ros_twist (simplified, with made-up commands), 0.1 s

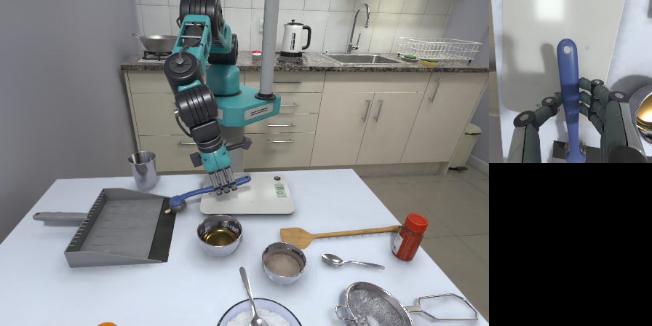R 406 449 67, -28 7 -96, 51 86 -8, 17, tips 0 -16 122, 19 16 123, 0 16 123, -19 14 123. Camera 793 888 465, -63 -60 -50, -71 71 3

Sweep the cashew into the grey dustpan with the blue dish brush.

twist: {linear: {x: 0.130, y: -0.048, z: 0.004}, angular: {x: 0.00, y: 0.00, z: 0.00}}
gripper: {position: 0.002}
thumb: {thumb_x: 0.000, thumb_y: 0.000, thumb_z: 0.000}
index: {index_x: 0.000, index_y: 0.000, index_z: 0.000}
middle: {middle_x: 0.000, middle_y: 0.000, middle_z: 0.000}
ring: {ring_x: 0.000, ring_y: 0.000, ring_z: 0.000}
